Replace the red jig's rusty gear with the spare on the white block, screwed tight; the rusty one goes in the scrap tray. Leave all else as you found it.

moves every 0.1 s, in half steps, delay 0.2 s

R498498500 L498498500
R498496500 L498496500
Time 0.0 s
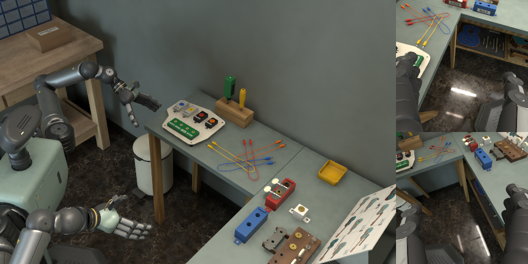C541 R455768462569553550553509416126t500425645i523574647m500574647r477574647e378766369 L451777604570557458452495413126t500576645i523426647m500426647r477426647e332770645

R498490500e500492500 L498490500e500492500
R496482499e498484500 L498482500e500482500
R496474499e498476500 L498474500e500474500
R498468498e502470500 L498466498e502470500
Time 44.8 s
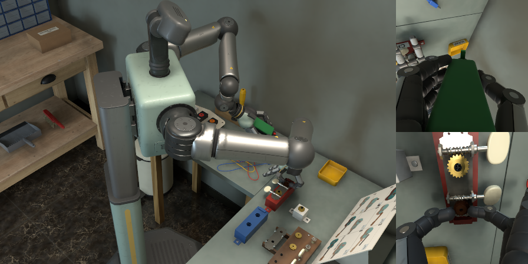C541 R600818543500600500425500566017t500481629i523594636m500516630r477594636e580713481 L578779584580561500540447575036t500527644i523476646m500473646r477476646e533698647

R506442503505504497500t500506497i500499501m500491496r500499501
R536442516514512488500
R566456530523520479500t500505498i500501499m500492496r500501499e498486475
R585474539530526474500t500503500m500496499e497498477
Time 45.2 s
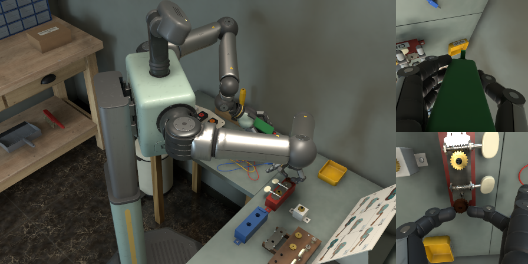C541 R604808544504600505428500569007t500485627i523589640m500509628r477589640e580708477 L578779584580560500540447575036t500527644i523476646m500473646r477476646e533698647

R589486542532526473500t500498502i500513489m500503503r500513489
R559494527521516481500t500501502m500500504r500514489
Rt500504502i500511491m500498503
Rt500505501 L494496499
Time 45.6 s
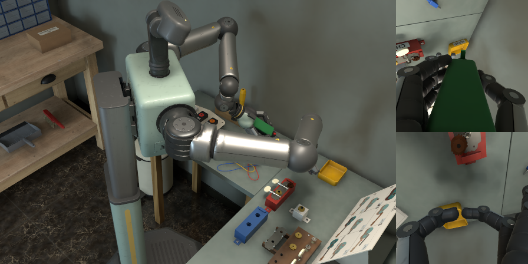C541 R621804552523595522440496580005t500486628i523598633m500508629r477598633e579709472 L579779584580561500540447575036t500527644i523476646m500473646r477476646e533698647

Rt500505500m500497500
R492498497498502502500t500499500m500505500
R481502489495506507500t500494500m500509500 L496496497
R467506479490510515500
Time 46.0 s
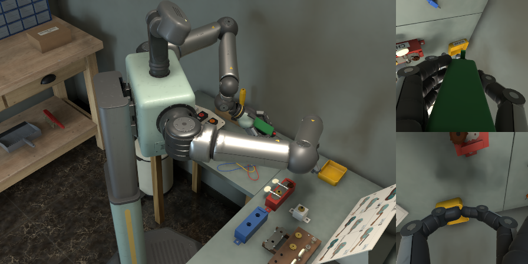C541 R621804552523595521441496580000t500490629i523603629m500507631r477603629e579709472 L578779584580560500540447575036t500527644i523476646m500473646r477476646e533698647

R450510470483514522500
R441512465480518525500
R441516465480518523500
R450520468483516522500t500499500
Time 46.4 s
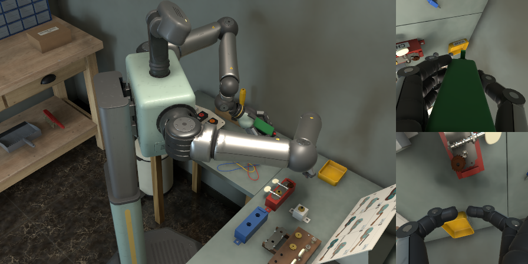C541 R611806546511599509450497586012t500484629i523603629m500514631r477603629e579709475 L578779584580560500540447575036t500527644i523476646m500473646r477476646e533698647

R471524479490510515500
R485524492495504505500
R492514497
hold
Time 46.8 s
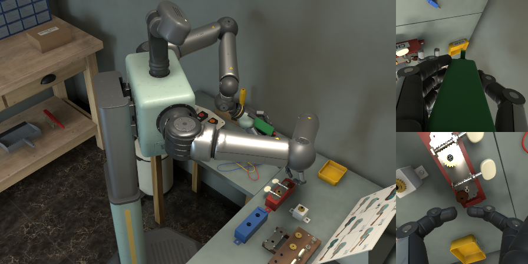C541 R604812541500600500457500590013t500484629i523603629m500515631r477603629e579712478 L578779584580561500540447575036t500527644i523476646m500473646r477476646e533698647

R498498500500500500500
hold
R500500500
R502510500
R500520500
R498522502
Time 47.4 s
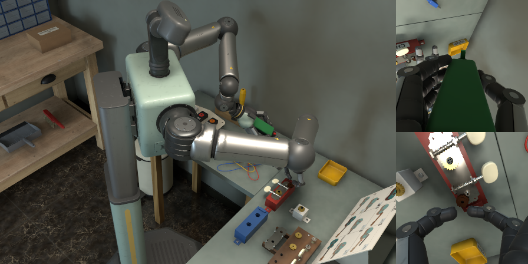C541 R604813541500600500457500590013t500484629i523603629m500515631r477603629e579713478 L578779584580560500540447575036t500527644i523476646m500473646r477476646e533698647

R498518500
R498512500
R498508500
R498504500
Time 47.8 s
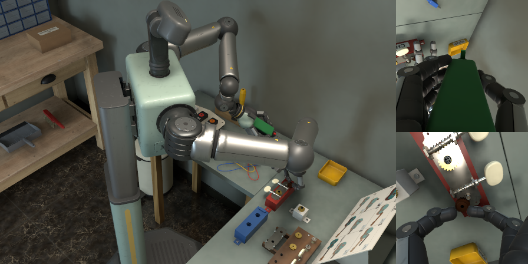C541 R604818541500600500457500590013t500484629i523603629m500515631r477603629e579716479 L578779584580561500540447575036t500527644i523476646m500473646r477476646e533698647

R498502500
Rt500501500m500499500
Rt500504500m500496500
Rt500505500m500495500
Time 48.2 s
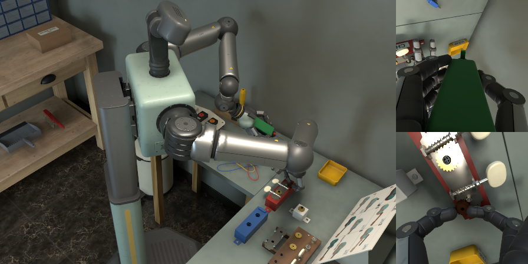C541 R605819541500600500457500590013t500484629i523603629m500514631r477603629e579716480 L578779584580560500540447575036t500527644i523476646m500473646r477476646e533698647

Rm500495500
Rt500500499m500498499
Rt500502498i500497502m500495497r500498501
Rt500504497i500494505m500492495r500495504
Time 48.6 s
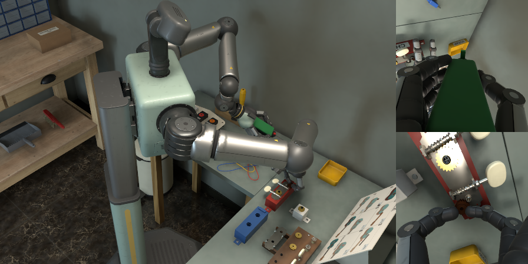C541 R605818541500600500457500590009t500486630i523603629m500512631r477603629e579716480 L578779584580560500540447575036t500527644i523476646m500473646r477476646e533698647

Rt500505497i500494505r500494505
Ri500494505m500491495r500494505
Ri500494505r500494505
Ri500493505r500493505
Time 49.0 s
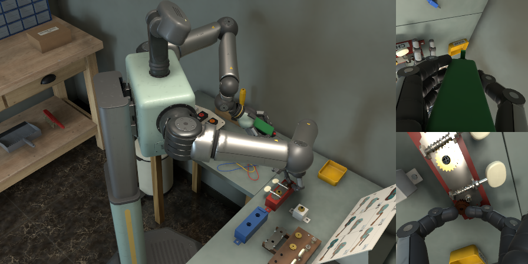C541 R605819541500600500457500590009t500486629i523596634m500512631r477597634e579716480 L578779584580560500540447575036t500527644i523476646m500473646r477476646e533698647

Ri500493504r500493504
Ri500493504r500493504
Ri500493504r500493504
R498498500i500493504r500493504
